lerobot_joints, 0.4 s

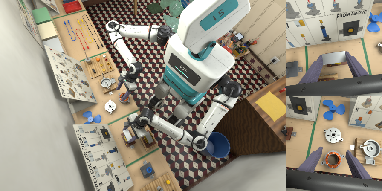R joints 85 54 -93 134 -123 89 95, 426 -217 930, 42 -11 -90, -25 -97 0, 76. L joints 64 16 -62 92 -135 93 48, 566 28 935, 41 -10 -91, -24 -97 0, 68. Torso joints 376. Camera 647 179 1887, -31 -27 -91, -74 67 6
{"right_j1.pos": 85.0, "right_j2.pos": 54.1, "right_j3.pos": -93.1, "right_j4.pos": 134.2, "right_j5.pos": -122.8, "right_j6.pos": 89.4, "right_j7.pos": 95.4, "right_grip.pos": 59, "left_j1.pos": 64.5, "left_j2.pos": 15.7, "left_j3.pos": -62.3, "left_j4.pos": 92.2, "left_j5.pos": -134.6, "left_j6.pos": 93.2, "left_j7.pos": 48.0, "left_grip.pos": 53, "t1.pos": 375.6}

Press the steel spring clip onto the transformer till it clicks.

{"right_j1.pos": 85.0, "right_j2.pos": 54.2, "right_j3.pos": -93.1, "right_j4.pos": 134.2, "right_j5.pos": -122.8, "right_j6.pos": 89.3, "right_j7.pos": 95.4, "right_grip.pos": 59, "left_j1.pos": 64.2, "left_j2.pos": 15.8, "left_j3.pos": -62.5, "left_j4.pos": 92.2, "left_j5.pos": -134.9, "left_j6.pos": 92.7, "left_j7.pos": 48.0, "left_grip.pos": 46, "t1.pos": 375.7}
